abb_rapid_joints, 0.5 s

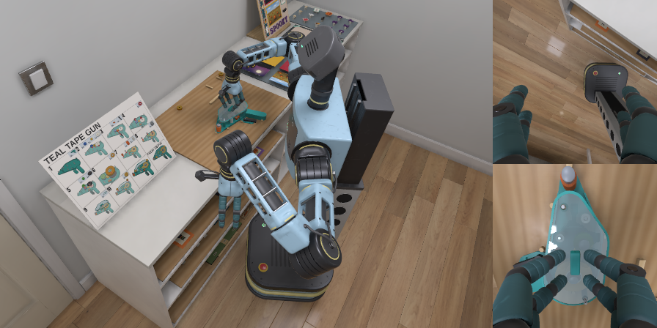R joints -35 87 33 131 -93 90 -112, 346 -341 80, 1 0 -100, 88 -47 1, 21, tips 19 -19 131, 19 19 131, -19 19 131, -19 -18 131. L joints 168 85 -131 127 -61 115 -44, 302 330 274, 0 0 -100, 0 -100 0, 112, tips 19 66 131, 19 -66 131, -19 -66 131, -19 66 131. Torso joints 624. Base. Camera 278 882 1064, -1 -66 -75, -100 -5 6
T_ROB_R: MoveAbsJ [-34.5,86.7,33.2,131.1,-93.3,90.5,-112.4], vmax, fine, tool0;
T_ROB_R: g_MoveTo 21.1;
T_ROB_R: Set_thumb [18.9,-18.8,130.7];
T_ROB_R: Set_index [18.6,18.6,130.7];
T_ROB_R: Set_middle [-18.6,18.6,130.6];
T_ROB_R: Set_ring [-18.6,-18.3,130.5];
T_ROB_L: MoveAbsJ [168.3,85.0,-131.0,127.2,-61.4,115.4,-43.5], vmax, fine, tool0;
T_ROB_L: g_MoveTo 111.7;
T_ROB_L: Set_thumb [18.6,66.1,131.0];
T_ROB_L: Set_index [18.6,-66.1,131.1];
T_ROB_L: Set_middle [-18.6,-66.1,131.1];
T_ROB_L: Set_ring [-18.6,66.1,131.0];
Set_torso [623.7];
Set_base [0.0,0.0,0.0];

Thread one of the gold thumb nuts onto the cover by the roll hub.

T_ROB_R: MoveAbsJ [-29.8,87.9,36.8,130.2,-86.4,96.5,-112.5], vmax, fine, tool0;
T_ROB_R: g_MoveTo 31.1;
T_ROB_R: Set_thumb [18.9,-23.7,130.7];
T_ROB_R: Set_index [18.6,23.6,130.7];
T_ROB_R: Set_middle [-18.6,24.6,130.6];
T_ROB_R: Set_ring [-18.6,-24.3,130.5];
Set_base [0.0,0.1,0.0];
